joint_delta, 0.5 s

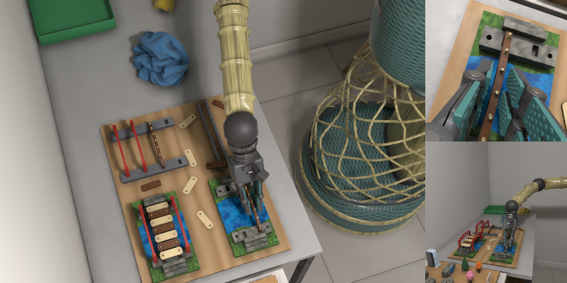R joints 85 -9 79 82 97 49 -19, 566 480 863, -14 50 -85, 96 28 0, 19. Torso joints 653. Camera 711 1081 2299, -3 -48 -88, -100 3 2

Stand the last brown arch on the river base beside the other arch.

R527518527511525527491509
